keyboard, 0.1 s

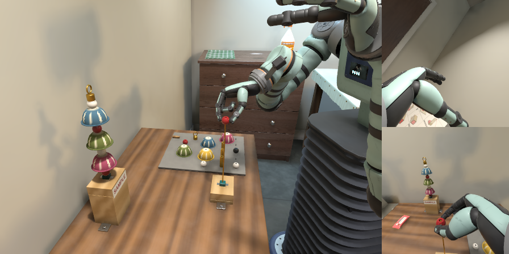R 83 254 549, -31 67 -68, -91 0 41, 6, tips 13 27 104, 13 54 105, 6 37 56. L 98 8 305, -98 -1 20, 19 34 92, 81, tips 13 10 103, 18 -89 104, 3 -90 105. Base. Camera 483, -1 45 89, 100 1 0

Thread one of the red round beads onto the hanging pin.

R> f19 x6
